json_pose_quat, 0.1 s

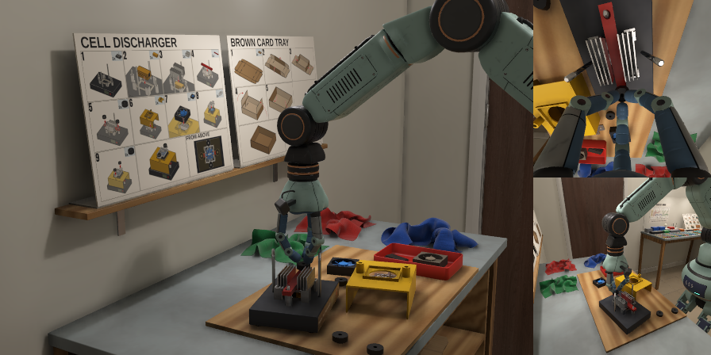R 550 -10 103, -1 0 -100, 90 -44 -1, 10, tips 0 -13 147, 11 6 146, -11 7 146. Base. Camera -24 1043 495, 52 -83 -20, -85 -53 -1
{"arm": {"position": [0.550, -0.010, 0.103], "rotation": [0.001, -0.849, -0.528, 0.003], "gripper": 0.010, "thumb": [0.000, -0.013, 0.147], "index": [0.011, 0.006, 0.146], "middle": [-0.011, 0.007, 0.146]}, "base": [0.000, 0.000, 0.000]}

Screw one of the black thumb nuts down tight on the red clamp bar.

{"arm": {"rotation": [0.004, -0.687, -0.727, 0.001], "thumb": [0.000, -0.012, 0.147], "middle": [-0.012, 0.006, 0.147]}}
